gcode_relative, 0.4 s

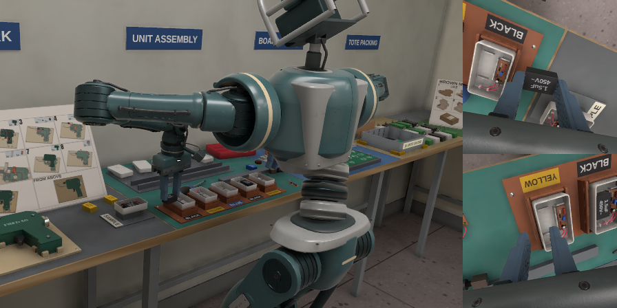R 321 -240 82, 6 24 -97, -1 97 24, 24. L 301 213 81, 1 0 -100, -16 99 0, 37. Base. Camera -705 987 618, 67 -67 -30, -68 -73 9

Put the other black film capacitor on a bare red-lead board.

T1 G91 G1 X-14.5 Y-51.1 Z-4.3 A-6.5 B1.4 C-0.3 S24.4
T2 G91 G1 X16.7 Y-50.9 Z0.5 A-0.3 B0.1 C29.0 S31.6
